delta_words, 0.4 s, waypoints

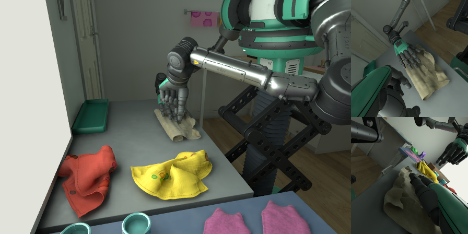R -7 385 847, 7 93 -37, 29 -37 -88, 28, tips 55 104 74, 27 144 97, 4 150 106, -17 145 97, -40 123 85. L 14 252 625, 1 100 1, 21 1 -98, 25, tips 15 -19 124, 15 -74 125, 6 -43 74, -10 -40 66, -21 -39 59. Base. Camera 1089, 1 39 92, 100 -2 0

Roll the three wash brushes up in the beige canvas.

R down 5 open 1t501500501i500500500m500503496r500500500l500500500 L open 1t500500500i500500500m500500500r500500500l499500499 B500500500
